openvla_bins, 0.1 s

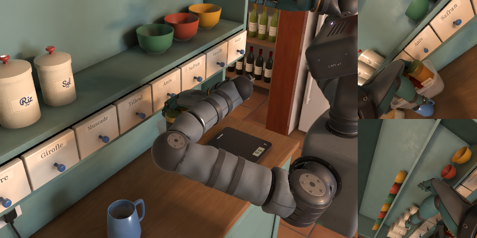R 209 -331 974, -88 10 -46, -45 -46 77, 96, tips 15 -12 123, 21 106 124, 4 106 125, -13 107 122, -28 104 102. L 17 7 1082, -29 74 61, 75 57 -33, 83, tips 15 3 125, 21 -98 125, 4 -91 126, -13 -96 122, -28 -94 107. Camera 942, -1 -84 -54

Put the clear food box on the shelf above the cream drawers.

128 128 128 128 128 128 255 128 128 128 128 128 128 128 128 128 128 128 128 128 128 128 122 113 118 128 128 128 180 128 128 128 128 128 128 128 128 128 128 128 128 128 128 128
